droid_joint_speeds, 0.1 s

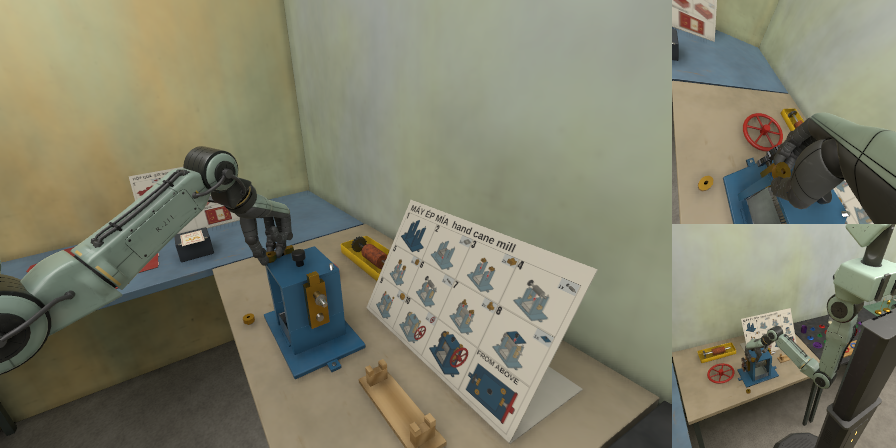R joints -18 -6 120 7 -78 -11, 482 177 206, 0 0 -100, 87 50 0, 18, tips 19 36 148, 31 72 150, 10 76 150, -13 49 75. Torso joints 825. Base. Camera 261 -510 553, 47 79 -38, 83 -54 -10

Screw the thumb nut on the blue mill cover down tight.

[-0.40, 0.00, -0.01, -0.89, -0.09, 1.45, 0.97, 0.000, 0.000, 0.000, 0.000, 0.000, 0.000, 0.000, 0.000, 0.000, 0.000, 0.000, 0.000, 0.000, 0.000, 0.000, 0.00]
